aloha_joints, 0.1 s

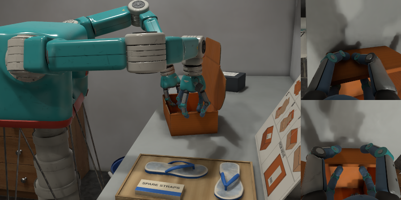R joints 91 40 -78 86 93 -84 -73, 510 -112 92, 0 1 -100, -74 67 1, 55, tips 0 -34 123, 34 0 123, 0 35 122, -34 0 122. L joints 104 46 -107 107 83 -57 -50, 479 143 42, 22 0 -98, 68 72 15, 10, tips 0 11 123, 12 0 122, 0 -12 123, -12 0 122. Torso joints 309. Base. Camera 353 -1105 447, 2 96 -30, 100 -3 -4
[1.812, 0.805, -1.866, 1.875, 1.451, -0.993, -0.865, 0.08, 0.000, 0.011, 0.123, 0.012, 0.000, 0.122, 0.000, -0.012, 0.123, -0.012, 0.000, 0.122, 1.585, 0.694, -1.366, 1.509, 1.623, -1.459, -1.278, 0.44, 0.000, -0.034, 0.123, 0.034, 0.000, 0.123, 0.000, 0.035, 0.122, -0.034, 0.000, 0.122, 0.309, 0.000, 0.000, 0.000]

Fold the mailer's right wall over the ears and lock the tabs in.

[1.809, 0.809, -1.864, 1.874, 1.460, -0.990, -0.873, 0.00, 0.000, -0.002, 0.116, -0.005, 0.001, 0.112, 0.001, 0.007, 0.111, 0.009, 0.001, 0.108, 1.577, 0.676, -1.384, 1.494, 1.610, -1.458, -1.277, 0.44, 0.000, -0.034, 0.123, 0.034, 0.000, 0.123, 0.000, 0.034, 0.124, -0.035, 0.000, 0.124, 0.308, 0.000, 0.000, 0.000]
